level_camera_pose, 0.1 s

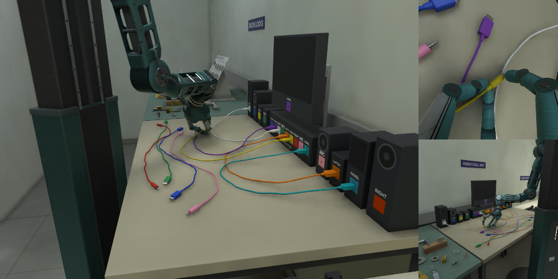R -28 341 1196, 24 82 52, 96 -28 0, 22, tips 0 -10 153, 34 19 153, -8 4 153. Base. Camera 1210, -1 30 95, 100 3 0
R493585549524582552596472500022t500500500i500500500m500500500 B500500500

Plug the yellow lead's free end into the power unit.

R493585549529572563594466495022m501499500
